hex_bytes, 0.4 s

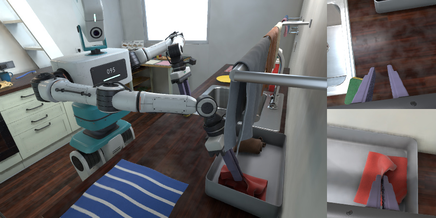R 214 482 463, 39 89 -24, -52 0 -85, 5. L 101 400 888, 22 97 -13, -52 0 -85, 32. Base. Camera 1444, -3 44 90, 100 6 0

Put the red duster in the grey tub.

88E8EC706800800800F2B800800800800800800BFD800800800
